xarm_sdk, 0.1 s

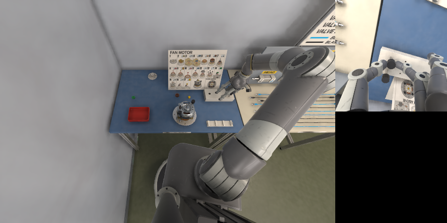R 668 -170 91, 0 0 -100, -44 90 0, 18, tips 0 -22 175, 30 101 173, 0 20 177, -30 102 173. Base. Camera 3 170 873, 46 10 -88, 21 -98 0
arm.set_servo_cartesian([667.8, -170.0, 90.8, -180.0, 0.1, -153.7])
arm.set_gripper_position(102)
arm.move_thumb(0.0, -21.6, 175.2)
arm.move_index(30.3, 101.4, 173.4)
arm.move_middle(0.0, 20.0, 177.1)
arm.move_ring(-30.3, 101.8, 173.4)
base.move(0.0, 0.0, 0.0)

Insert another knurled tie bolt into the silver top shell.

arm.set_servo_cartesian([667.9, -170.1, 103.6, -180.0, 0.1, -153.7])
arm.set_gripper_position(18)
arm.move_thumb(0.0, -9.6, 171.1)
arm.move_index(30.3, 97.1, 175.1)
arm.move_middle(0.0, 0.4, 169.5)
arm.move_ring(-30.3, 99.0, 174.9)
